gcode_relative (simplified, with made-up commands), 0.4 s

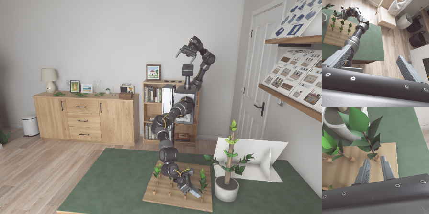R 208 -823 861, 71 15 -69, 20 -98 -1, 26. L 29 -175 1533, -32 -74 -59, -93 13 35, 110. Base. Camera 211 -1751 1627, -21 93 -29, 97 23 1

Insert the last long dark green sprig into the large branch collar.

T1 G91 G1 X17.9 Y3.9 Z-9.0 A-0.2 B0.0 C0.0 S26.0
